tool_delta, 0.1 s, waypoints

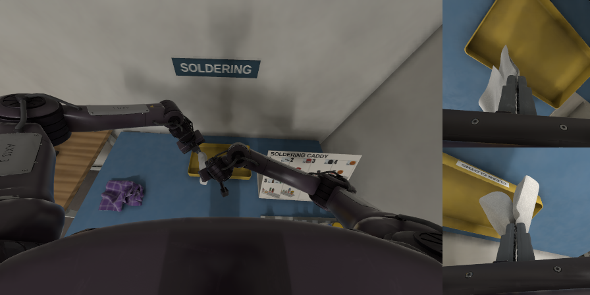R -55 627 272, -25 90 35, -86 -4 -51, 2. L -115 626 381, 18 98 11, 84 -21 50, 2. Base. Head 0 57. Camera 845, 0 84 54, 100 0 0

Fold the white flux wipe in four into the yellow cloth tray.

R480466513501505486501 L519518509495501485498 B500500500 E501500
